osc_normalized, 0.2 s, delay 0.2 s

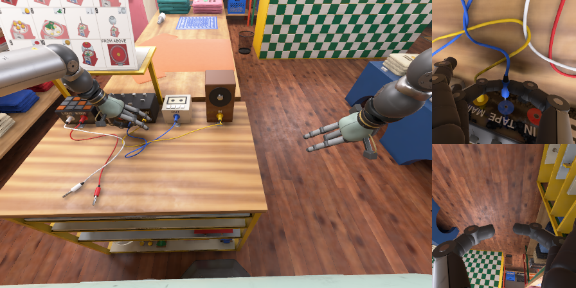R 502 -416 101, 31 -12 -94, 1 99 -12, 25, tips 0 -22 128, 23 102 129, 0 20 131, -23 102 129. L 656 333 37, 9 -32 -94, 8 94 -32, 4, tips 0 14 129, 23 -77 145, 0 -8 131, -23 -77 145. Base. Camera 131 -1 542, 64 -1 -77, -2 -100 0

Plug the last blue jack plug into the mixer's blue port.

[-0.003, 0.000, 0.001, 0.000, 0.000, 0.000, 0.61, 0.000, 0.000, 0.000, 0.000, 0.000, 0.000, 0.000, 0.000, 0.000, 0.000, 0.000, 0.000, 0.063, -0.005, 0.004, -0.003, -0.034, -0.014, 1.00, 0.000, 0.000, 0.000, 0.000, 0.000, 0.000, 0.000, 0.000, 0.000, 0.000, 0.000, 0.000, 0.000, 0.000, 0.000]
